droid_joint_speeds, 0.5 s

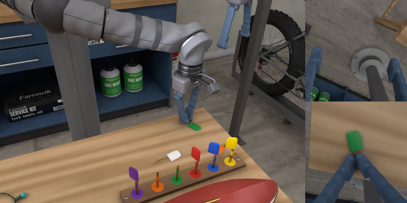R joints 79 -12 -103 49 115 -90 80, 560 139 12, 0 0 -100, 16 -99 0, 1. L joints 75 63 -65 103 130 -127 92, 506 380 194, 0 0 -100, 15 -99 0, 124. Camera 1018 -319 532, -66 48 -58, 59 81 0

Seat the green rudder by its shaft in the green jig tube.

[0.15, 0.25, -0.21, 0.41, 0.08, 0.18, 1.20, 0.95, 0.00, 0.00, 0.00, 0.00, 0.00, 0.00, 0.00, 0.00]
